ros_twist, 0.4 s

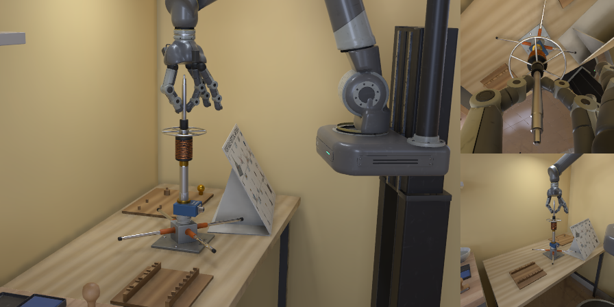R 532 -96 403, 0 0 -100, -85 -52 0, 8, tips 0 -16 176, 30 96 176, 0 14 177, -30 94 176. Base. Camera 543 1617 656, -8 -97 -22, -100 8 2

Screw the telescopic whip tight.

twist: {linear: {x: -0.002, y: 0.001, z: 0.000}, angular: {x: 0.00, y: -0.01, z: -1.78}}
gripper: {position: 0.000}
thumb: {thumb_x: 0.000, thumb_y: 0.000, thumb_z: 0.000}
index: {index_x: 0.000, index_y: 0.000, index_z: 0.000}
middle: {middle_x: 0.000, middle_y: 0.000, middle_z: 0.000}
ring: {ring_x: 0.000, ring_y: 0.000, ring_z: 0.000}
cmd_vel: {linear: {x: 0.000, y: 0.000}, angular: {z: 0.000}}
